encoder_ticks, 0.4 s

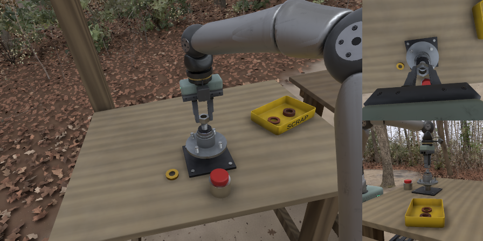R joints 26 31 54 84 -25 78 -150, 568 96 165, 1 0 -100, -2 -100 0, 29. Torso joints 403. Base. Camera -8 187 539, 84 -3 -54, -12 -98 -13
2341,2398,2659,3001,1763,2933,346,29,403,0,0,2048

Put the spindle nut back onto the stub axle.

2341,2406,2653,3026,1756,2902,353,20,403,0,0,2048
